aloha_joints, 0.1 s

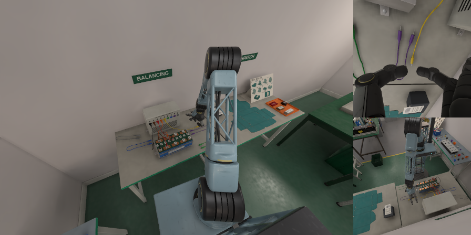R joints 22 42 -2 111 6 15 -42, 681 -258 120, 19 -7 -98, 95 24 17, 18, tips 0 -22 157, 30 123 158, 0 20 160, -30 122 159. Torso joints 601. Camera 17 176 955, 67 -23 -71, -33 -94 0
[0.377, 0.736, -0.028, 1.934, 0.113, 0.266, -0.739, 0.12, 0.000, -0.022, 0.157, 0.030, 0.123, 0.158, 0.000, 0.020, 0.160, -0.030, 0.122, 0.159, 0.601]

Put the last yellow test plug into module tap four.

[0.199, 0.781, -0.195, 1.910, 0.028, 0.230, -0.528, 0.12, 0.000, -0.022, 0.158, 0.030, 0.125, 0.157, 0.000, 0.019, 0.159, -0.030, 0.125, 0.156, 0.601]
